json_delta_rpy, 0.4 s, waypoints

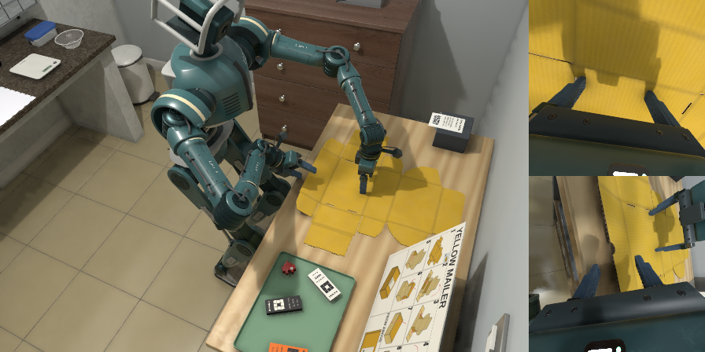R 354 -22 45, 60 41 -69, 75 2 67, 62. L 552 51 15, 3 0 -100, 3 -100 0, 104. Base. Camera 727 -926 1153, -34 57 -75, 90 43 -8

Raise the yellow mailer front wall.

{"right": {"position": {"x": 8.4, "y": 0.0, "z": -0.6}, "rotation": {"roll": -0.1, "pitch": 0.2, "yaw": 0.0}}, "left": {"position": {"x": -7.7, "y": 4.7, "z": -21.5}, "rotation": {"roll": 2.9, "pitch": 1.6, "yaw": -0.6}}, "base": {"forward": -0.6, "left": 0.0, "turn_left": 0.0}}
